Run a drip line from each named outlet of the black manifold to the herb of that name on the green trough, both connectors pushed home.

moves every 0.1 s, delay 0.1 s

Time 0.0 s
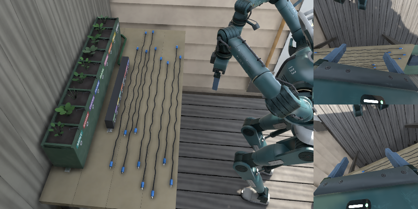C551 R598724531499600500462500407110e653681582 L564707450501600499463500407110e600668387

hold
R500498500 L500498500
R500493500e500493500 L500492500e500493500
R500485500e500484500 L500485500e500484500
R500478500e500478500 L500478500e500478500
R500473500e500476499 L500474500e500477501
R500473500e500477499 L500473500e500477501
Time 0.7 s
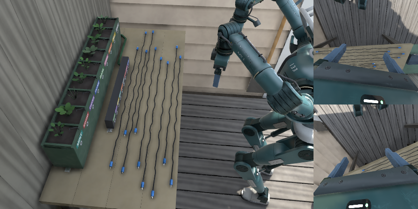C551 R598718531499600500462500407110e653676582 L564701450501600499463500407110e600663387

R500476500e500477500 L500476500e500477501
R500478500e500478500 L500478500e500478500
R500479500e500478500 L500479500e500478500
R500478500e500478500 L500478500e500478500
R500479500e500478500 L500478500e500478500
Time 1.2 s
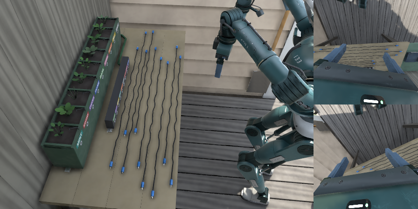C551 R598705531499600500462500407110e653664582 L564688450501600499463500407110e600651387

R500478500e500478500 L500478500e500478500
R500478500e500478500 L500479500e500478500
R500481500e500479501 L500481500e500479499
R500487500e500482501 L500486500e499481498
R500494500 Le499489498
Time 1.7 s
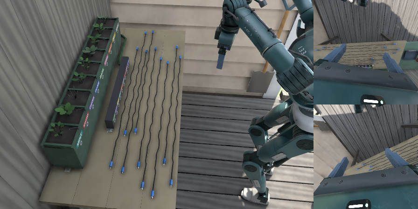C551 R598694531499600500462500407110e653652582 L564677450501600499463500407110e600640387

hold
hold
R500499500
hold
hold
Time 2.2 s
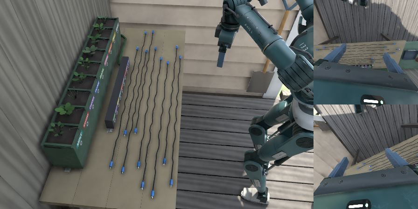C551 R598693531500600500462500407110e653650582 L564676450501600499463500407110e600637387

B504500502
B513500505
B524500509
B535500513
B544500517
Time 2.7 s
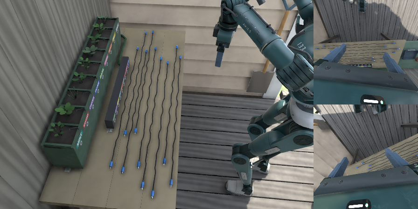C551 R593692531499600500464500407110e647649583 L561675450500600499464500407110e597637387

B551500520
B558500523
B564500525
B568501527
B571501528
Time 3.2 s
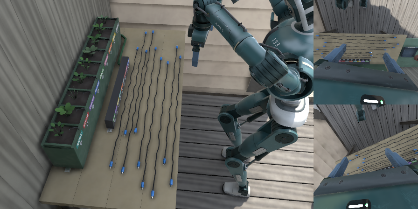C551 R563692534499600500471500404110e613649590 L537676451501600499471500404110e578637391

B572501528
B571501528
B570501527
B566500526
B561500524
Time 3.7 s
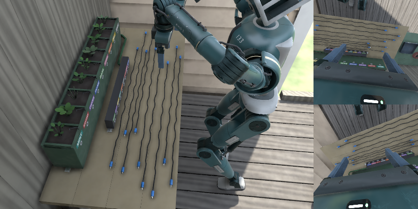C551 R522693535500600500480500402110e567650595 L504676449501600500481500402110e551637393

B553500521
B546500518
B537500515
B528500511
B518500507
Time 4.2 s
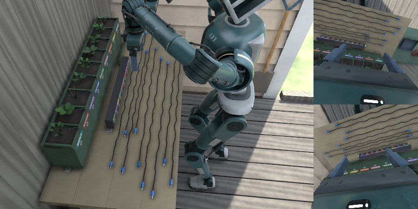C551 R493693533500600500488500401110e533649596 L481676446501600500488500401110e532637394

hold
hold
hold
hold
hold
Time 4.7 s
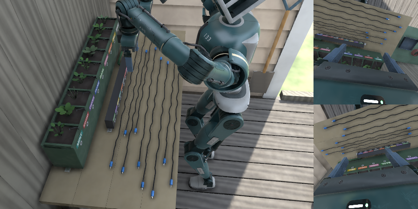C551 R488692532499600500489500401110e527649596 L478676445501600500489500401110e529637394

hold
hold
hold
hold
L498502500500501501500
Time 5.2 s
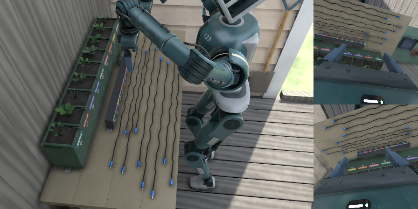C551 R488692532499600500489500401110e527649596 L477676445501600500489500401110e529637394

L495504499500502502500
L491507498500503503500
L487510498501504504500
L483514498501506505500e492512494
L480516497500508506500e491515493
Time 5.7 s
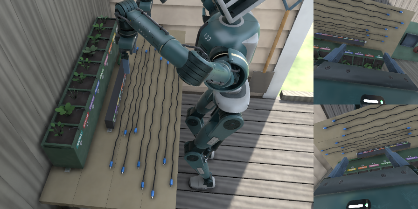C551 R488692532499600500489500401110e527649596 L474678445497600500485500401110e528639393

L477519496500509508500e491516492
L474520495500510510500e492518490
L472522495500512511500e492520489
L470524494500513513500e493523488
L468524492499514514500e494525487
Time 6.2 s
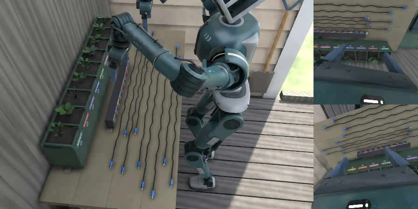C551 R488692532499600500489500401110e527649596 L462688443482598502468497405110e523647388

L466524491498516516500e494528487
L465524490496517517500e496529486
L465524489495517519500e499531485
L467521487493518520500e502531485
L469519485491518522500e505533484
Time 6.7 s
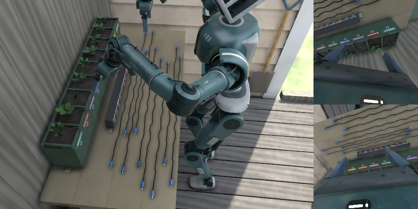C551 R488692532499600500489500401110e527649596 L444701438457590506446480418110e521662382

L471516483488519523500e508532484
L474514481485520524500e512530484
L478510480482520524500e516528484
L483507479479520525500e519529484
L488502481476520526500e521526485
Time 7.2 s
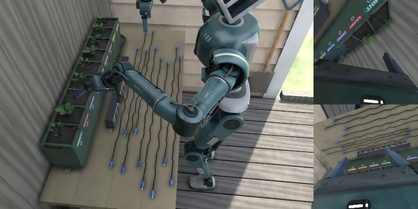C551 R488693532499600500489500401110e527650596 L430709429427568509438440449110e525677374

L488491488475520528500e519518488
L485475505476521531500e510510494
L484462523477524533500
L489459536476527533500
L497463543475529532500
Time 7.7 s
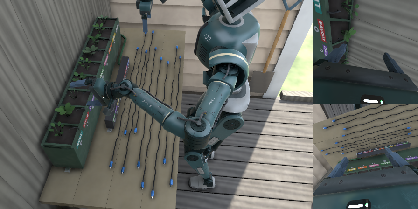C551 R488692532499600500489500401110e527650596 L423701428407529521471404503110e532686369

L508474547473530530500e495497503
L517486547471530528500
L524499547469531526500
L529513543467531523500
L531525536465531520500e494497503
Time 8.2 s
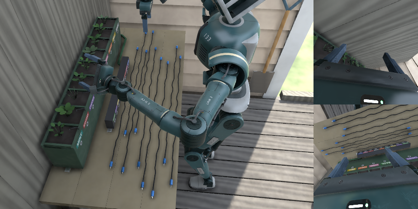C551 R488692532499600500489500401110e527650596 L427691451422504563535419548110e529686371

L533537527464530517500e493499504
L532548517463529514500e493501504
L531553506463528513500
L528557494463526510500
L524557483463524508500e495499503
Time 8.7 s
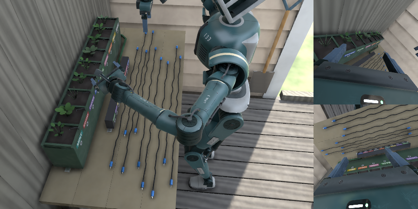C551 R488693532499600500489500401110e527649596 L444710464459535584581472551110e526685372

L520555473463522505500e495500503
L516552464463520503500e495500503
L513546457464518502500e494498504
L510540453466516501500e494498504
L507531451468514500500e494499504
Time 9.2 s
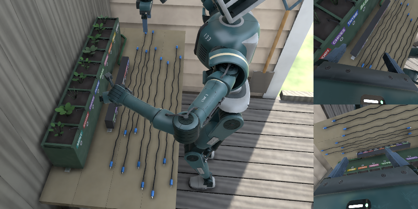C551 R488692532499600500489500401110e527649596 L454738449483580557597505522110e524685374

L505525449469511499500e496498503
L503518450471509498500e497499502
L502512452473508498500e497500502
L502507456475506498500
L502504460477505498500
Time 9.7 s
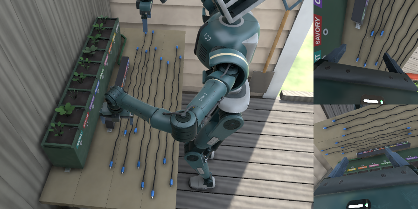C551 R488692532499600500489500401110e527649596 L456749423492599511600508498110e522684375

L500500465480503498500
L500498470483502498500
L500497475486502498500
L501496479489501498500e498504501
L501496484492501499500e500502500
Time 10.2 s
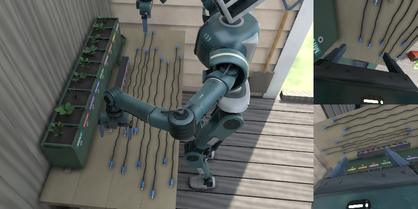C551 R488693532499600500489500401110e527649596 L457749406495597478599502489110e521683376

L501498490495500499500e500501500
L500499495497500500500
hold
L500500500
hold
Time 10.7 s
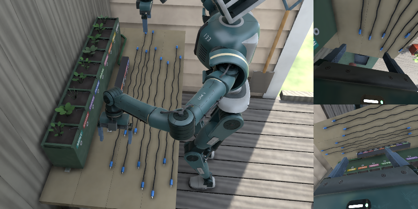C551 R488692532499600500489500401110e527650596 L457748401496595469599500489110e520684376

hold
R499503502500501500460 L499503500500500500460
R498507506500503501460 L497507499500500500460
R496516513500508502460 L494515498500499500460
R494524520501512503460 L491523497500498500460
R492532527501515504460 L489532496500498500460
R490537531502517505460 L486538494500497500460
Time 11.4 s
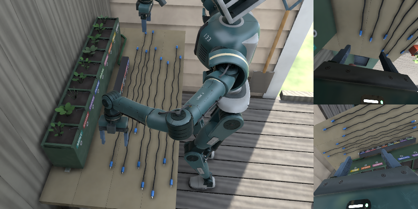C551 R486698537497600501479500402082e528652600 L455754400497595469600500490082e518685378

R490539533502519505460e510514518 L485540494500497500460
R489540534502520504462e510514517 L485540494500497500463
R490540533502519504500e509514515 L487535495500498501500
R490541534503519504500e507517514 L490529496500498501500
R490539534504519505500e506517512 L493518497
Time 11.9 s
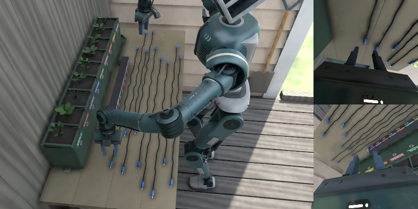C551 R481718554490599506448500415037e533660609 L448774397499595469600500495037e511693384

R490539534504519504500e504516510 L496510499
R491539534504519504500 L498504500
R491540535504520504500 L499501500500500500500
R491540535504519503500
R491539534505519503500
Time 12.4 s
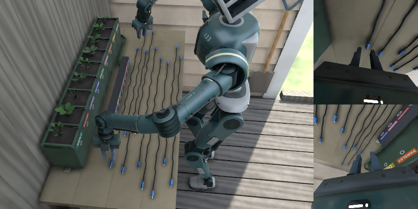C551 R475739571487598516422500438026e535669614 L446779396499595469600500496027e509695386

R491539534505519503500
R491539534505519502500
R491538534504519502500e491514496
R492537532503520501500
R492534530502520501500
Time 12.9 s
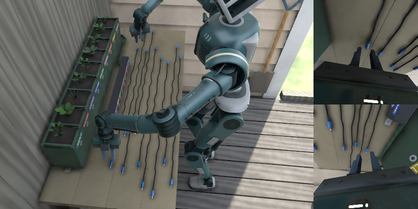C551 R470761591492595529404500471026e531679613 L446779396499595469600500496027e509695386

R492532528501519500500
R493528525501517500500
R494524521500514501500
R496516514500509501500
R497508508500505500500
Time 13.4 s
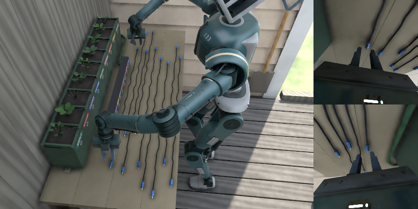C551 R466775603500595531400500500026e527686611 L446779396499595469600500496027e509695386

R499503503
hold
hold
hold
hold
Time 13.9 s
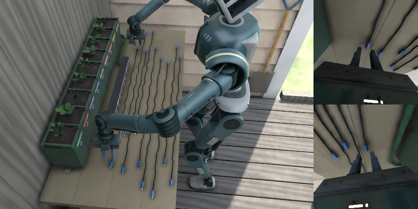C551 R466778605502595531400500504026e526688610 L446779396499595469600500496027e509695386

R499503499500501501500 L501503500500501500497
R498507498500502501500 L502507499500502500500
R498513497500504500500 L503514499500503500500
R498517497500504500500 L503519499500504500500
R498517498500503500500 L503519499500503500500
R499515498 L502515499
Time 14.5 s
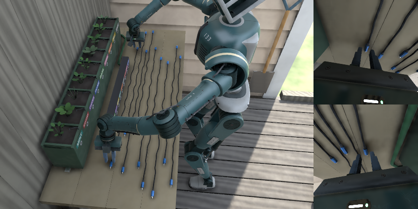C551 R465782604503595531400500509026e524691608 L447784396498595469600500492024e509697386

R500510499 L500509500
R500506500 L500506500
hold
hold
R500500500500500500474 L500501500500500500477
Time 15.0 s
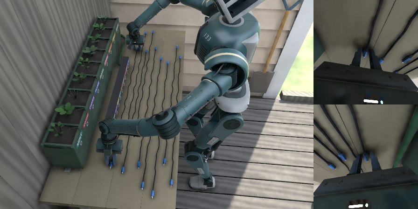C551 R465787604503595531400500510026e523694607 L447789396497595469600500491023e509699387

hold
hold
hold
hold
hold
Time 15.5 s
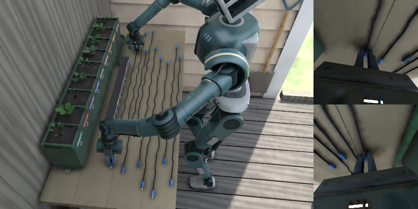C551 R465787604503595531400500510011e523694607 L447789396497595469600500491012e509699387

R499498500 L499498500500501500500
R499494499500499500500 L500495500500502500500
R499486495500497500500 L502489502500504500500
R499478490500494501500 L505484505500508500500
R497472481500489502500 L508483510500512500500
R495469473500485502500 L512484515500516500500
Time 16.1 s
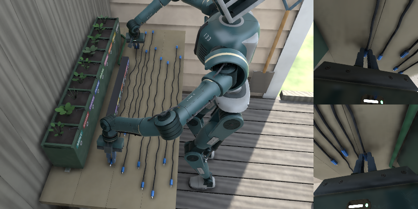C551 R464780601500595531400499504011e524691608 L448784397495595470598500482012e511697385

R494467466500482502500e500478499 L515487519500518500500
R494467462499480502500e497478496 L516489521500519500500
R493468459499480502500 L517491522500520500500
R493470459499480503500 L516491523500520500500
R493475459499480503500 L515494524500520499500
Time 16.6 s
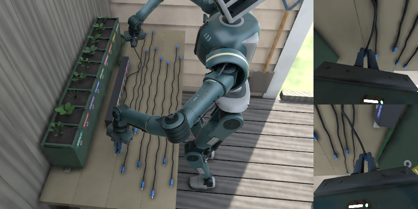C551 R461763582486595528405495470011e524680608 L456778407484595473587500451012e517693379

R492479457498480502500 L512495524500520499500
R491486454498480502500 L509497526500520500500
R491492452498480502500 L507499527500520500500
R491496451498480502500 L507500528500520500500e494498505
R491497450498480502500 L507500528500520500500e493498506
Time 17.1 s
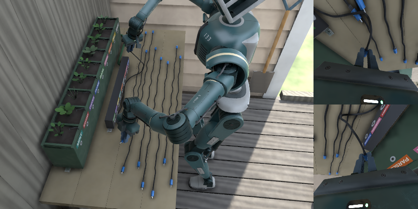C551 R457755559473595518422490438011e520676602 L462776421476595480564500423012e518692378

R491497449498480503500 L506500528500520500500e493499506
R491496449497480502500 L507500528500520500500e494500505
R491496449497480502500 L507500529500520500500e493500506
R491497450497480502500 L507500529500520500500e492499507
R491498451497480501500 L505502529500520500500
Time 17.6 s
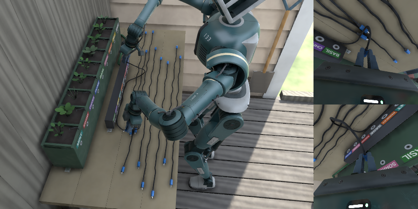C551 R453753532466594503449484415011e512676591 L465776435471595489532499405012e514692381

R489499451497480501500e487504474 L502504529500520500500
R485503455497480501500e488507474 L497511529500519500500
R482507461497481501500 L491516528500518500500
R479510470498484501500 L486518525500515500500
R478509480498488501500 L483515519500511500500
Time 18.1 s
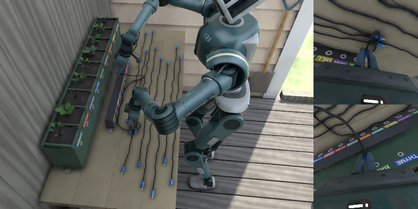C551 R446755509466593487481480404011e505680578 L464781450469595500499499400012e508693388

R481506490499493501500 L485509511500506500500
R486504497 L487504505500503500500
R492502501500499500500 L492501501
R495500502 L496500500
L498500499
